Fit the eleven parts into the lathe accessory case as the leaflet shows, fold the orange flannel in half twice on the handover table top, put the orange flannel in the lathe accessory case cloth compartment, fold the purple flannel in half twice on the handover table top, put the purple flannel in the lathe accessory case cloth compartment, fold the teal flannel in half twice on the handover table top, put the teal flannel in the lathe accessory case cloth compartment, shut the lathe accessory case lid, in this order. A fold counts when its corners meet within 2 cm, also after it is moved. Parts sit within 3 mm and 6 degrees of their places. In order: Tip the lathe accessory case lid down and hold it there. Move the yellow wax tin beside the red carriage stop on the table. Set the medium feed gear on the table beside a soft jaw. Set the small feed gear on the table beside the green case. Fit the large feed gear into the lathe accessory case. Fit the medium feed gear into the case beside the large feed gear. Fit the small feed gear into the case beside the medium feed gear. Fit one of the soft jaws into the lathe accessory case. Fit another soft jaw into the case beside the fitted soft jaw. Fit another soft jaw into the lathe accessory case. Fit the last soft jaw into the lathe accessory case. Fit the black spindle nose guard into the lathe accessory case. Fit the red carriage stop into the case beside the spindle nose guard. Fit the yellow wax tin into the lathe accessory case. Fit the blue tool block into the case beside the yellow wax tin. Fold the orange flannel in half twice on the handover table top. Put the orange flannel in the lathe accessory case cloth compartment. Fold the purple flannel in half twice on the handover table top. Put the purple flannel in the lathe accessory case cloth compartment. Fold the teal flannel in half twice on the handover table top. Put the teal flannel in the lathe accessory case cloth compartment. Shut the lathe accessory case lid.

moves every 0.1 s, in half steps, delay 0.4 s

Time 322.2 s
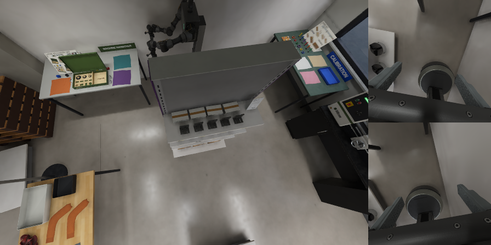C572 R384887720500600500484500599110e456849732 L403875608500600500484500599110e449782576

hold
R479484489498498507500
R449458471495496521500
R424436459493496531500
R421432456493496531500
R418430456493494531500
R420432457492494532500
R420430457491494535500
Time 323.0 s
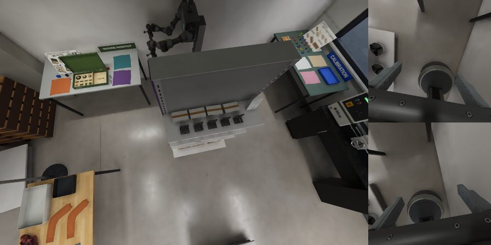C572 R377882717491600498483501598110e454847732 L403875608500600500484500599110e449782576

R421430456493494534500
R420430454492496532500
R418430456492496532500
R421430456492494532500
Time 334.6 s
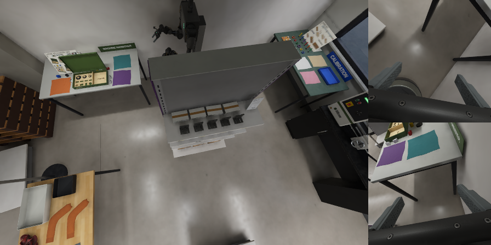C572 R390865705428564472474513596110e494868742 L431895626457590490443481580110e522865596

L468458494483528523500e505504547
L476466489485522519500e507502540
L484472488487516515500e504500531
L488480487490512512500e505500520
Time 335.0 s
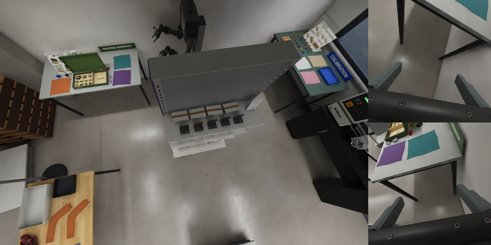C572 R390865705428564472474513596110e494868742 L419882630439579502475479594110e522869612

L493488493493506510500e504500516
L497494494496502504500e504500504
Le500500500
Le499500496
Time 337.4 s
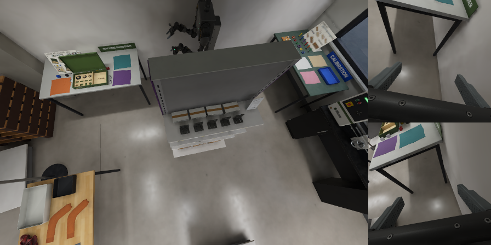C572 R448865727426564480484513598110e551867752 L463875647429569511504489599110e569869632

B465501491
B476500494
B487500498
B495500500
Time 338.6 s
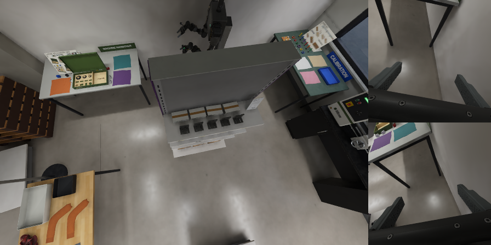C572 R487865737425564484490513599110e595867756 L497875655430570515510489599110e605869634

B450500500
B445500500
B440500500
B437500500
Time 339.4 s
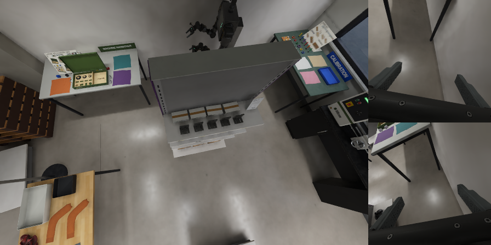C572 R526865736425564484490513599110e631867755 L536875655430570515510489599110e641869634

B423500500
B423500500
B421500500
B420500500
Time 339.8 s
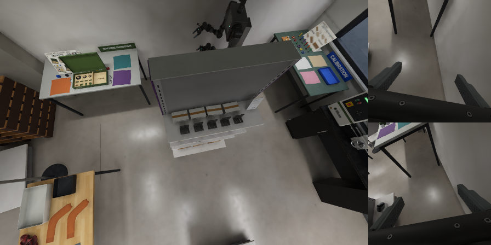C572 R554865736425564484490513599110e659867755 L565875655430570515510489599110e669869634

B421500500
B423500500
B423500500
B424500500
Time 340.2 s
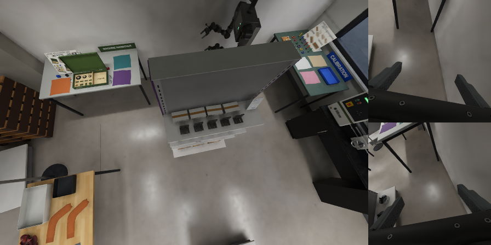C572 R586865735425564484490513599110e691867755 L597875654430570515510489599110e701869634

B427500501
B429500501
B433500500
B436500500
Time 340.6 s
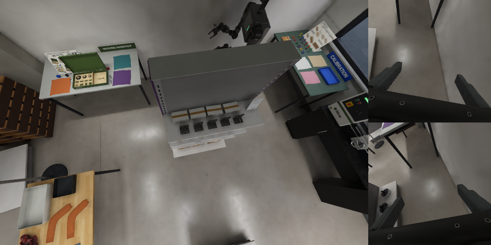C572 R618865735425564484490513599110e723867754 L629875654430570515510489599110e733869633

B440500500
B442500500
B448500500
B452500500
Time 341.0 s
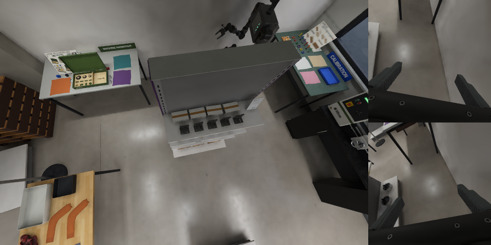C572 R647865735424564484490513599110e753867754 L658875654430569515510489599110e763869633

B457500500
B463500500
B468500501
B475500501
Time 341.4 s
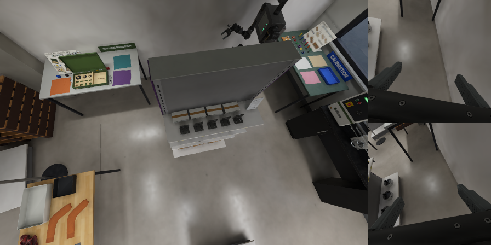C572 R670865735424564484490513599110e776867754 L681875654430570515510489599110e786869633

B480500500
B486500500
B492500500
B497500501
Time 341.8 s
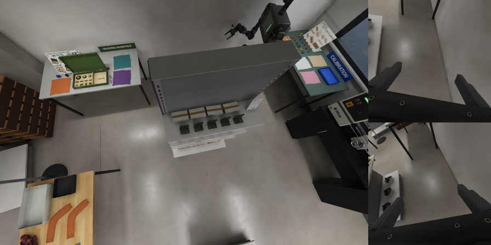C572 R685865734425564484490513599110e792867754 L696875653430570515510489599110e802869633

B500500505
B500500511
B500500519
B500500525
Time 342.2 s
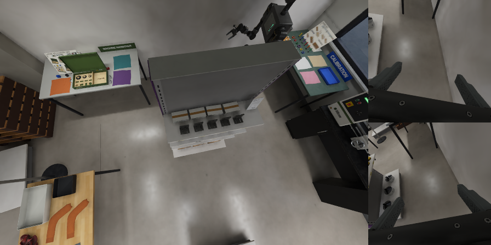C572 R690865734425564484490513599110e798867754 L701875653430569515510489599110e809869633

R503498497 L503498497 B500500532
R500498497 B500500538
B500500545
L500500500 B500500550
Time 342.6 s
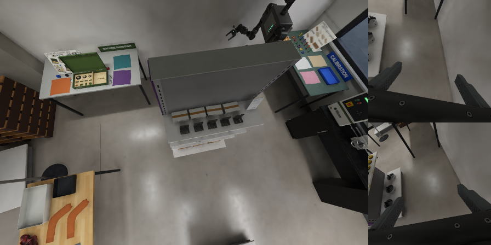C572 R688865729425564481486513598110e797867753 L702875648429570512506489599110e810869632

R500500497 B500500555
B500500560
L501500499 B500500565
B500500570
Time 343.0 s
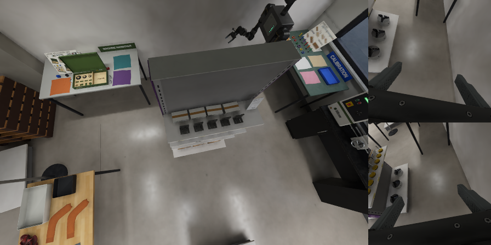C572 R685865712428564473475513596110e790867749 L708875634428570504495489599110e817869630

B500500574
B500500577
L501498499 B500500581
R501500499 B500500585
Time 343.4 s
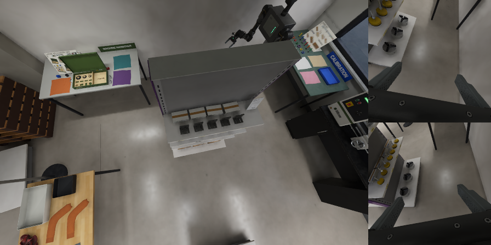C572 R684865685434564461459513590110e782867741 L721875612429570492478489597110e828869629

B500500587
B500500589
B500500590
L501500499 B500500590
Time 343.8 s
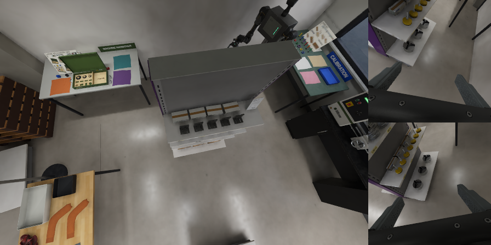C572 R690865652444564447440513579110e773867729 L742875589432570476457489589110e842869629

B500500591
B500500590
B500500591
B500500588
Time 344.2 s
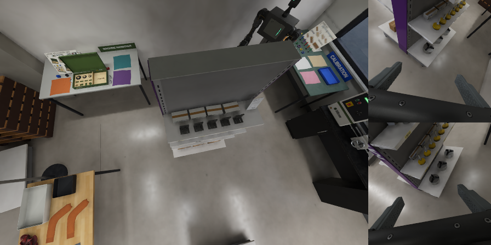C572 R705865618459564435422513561110e766867713 L771875569441570460436489576110e858869634

B500500586
B500500585
B500500582
B500500579
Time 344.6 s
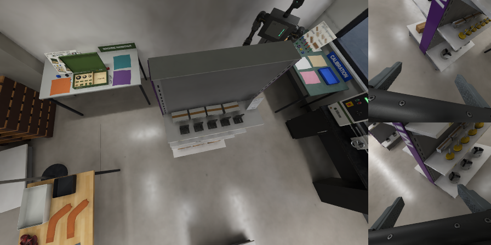C572 R729865587477564426409513539110e763867695 L805875557453570446418489557110e872869642

B500500575
L499500501 B500500571
B500500566
B500500561
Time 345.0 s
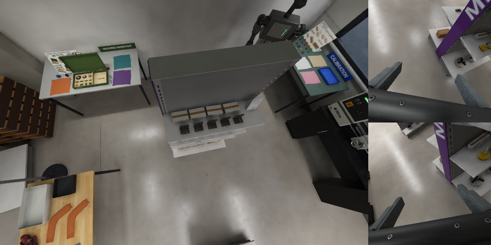C572 R758865565495564423402513516110e765867678 L839875555467570436407489536110e884869653

R499498501 B500500556
B500500552
R499500501 B500500546
B500500539
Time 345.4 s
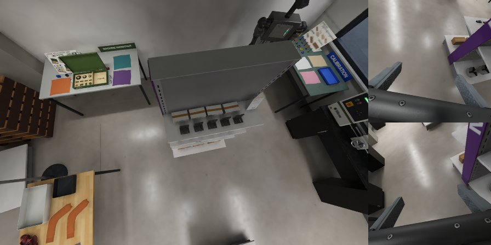C572 R785865553511564424401513497110e770867664 L866875558480570431402489517110e892869664

L499500499 B500500533
R497500500 B500500526
B500500520
B500500513
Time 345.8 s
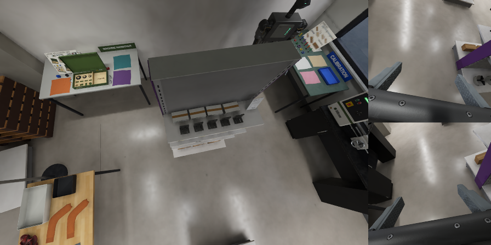C572 R806865547522564426402513482110e776867655 L886875564490570429401489502110e896869673

L497500500 B500500507
R497500500
hold
hold
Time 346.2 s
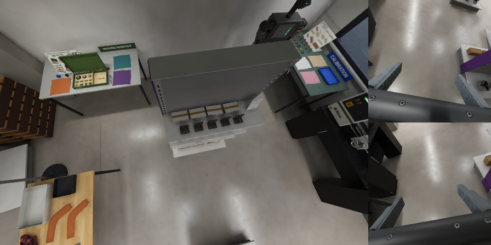C572 R816865546527564428404513476110e780867651 L894875568495570428401489495110e898869678

hold
hold
B502500500
B505500500
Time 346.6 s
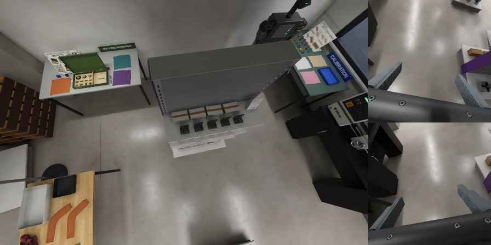C572 R817865546527564428404513475110e781867650 L895875569496570428401489495110e899869679

B510500500
B513500500
B517500500
B520500500
B524500500
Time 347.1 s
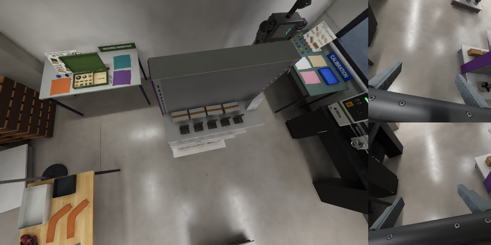C572 R817865545527564428404513475110e781867649 L895875568496570428401489495110e899869678

B527500500
B530500500
B534500500
B537500500
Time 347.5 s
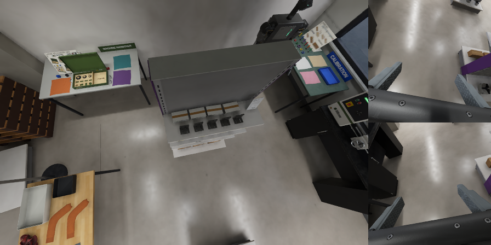C572 R818865538527564428404513475110e782867643 L896875561496570428401489495110e900869671

B541500500
B544500500
B547500500
B550500500
